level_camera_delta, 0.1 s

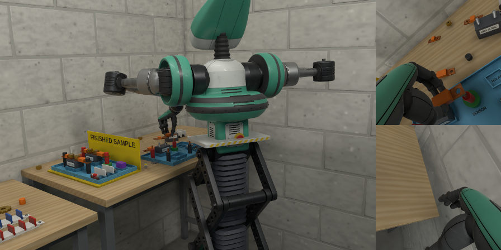R 335 311 1933, 0 100 0, -20 0 98, 96, tips 15 -12 123, 21 106 124, 4 106 125, -13 107 122, -28 104 102. L -107 399 1739, -1 100 0, 79 0 -61, 18, tips 15 -29 124, 24 -62 125, 6 -62 125, -10 -42 56, -22 -42 51. Base. Camera 502, -1 20 98, 100 3 0

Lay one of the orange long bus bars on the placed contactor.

R500500500 L503503499500499500486t502480494i498510497m499510496r500500500l501500500 B500500500
